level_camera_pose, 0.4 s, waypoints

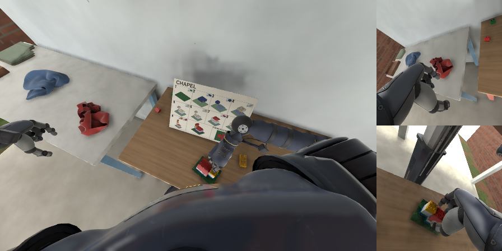R 137 584 134, -1 100 0, -64 -1 -77, 26, tips 15 21 124, 15 81 127, 6 43 74, -10 40 66, -21 39 59. L -455 386 157, -1 100 0, 29 0 -96, 40, tips 15 -9 124, 15 -84 126, 6 -43 74, -10 -40 66, -21 -39 59. Base. Head -17 60. Camera 705, 0 87 50, 100 0 0
R534646284499600500436499423026t500500500i500500500m500500500r500500500l500500500 L386597289499600500529500404040t500500500i500500500m500500500r500500500l500500500 B500500500 E500500

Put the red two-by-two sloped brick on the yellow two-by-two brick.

R505640309499600502408500460030t500494500i500497499m500500501r500500501l500500501 Ll500500499 E501500
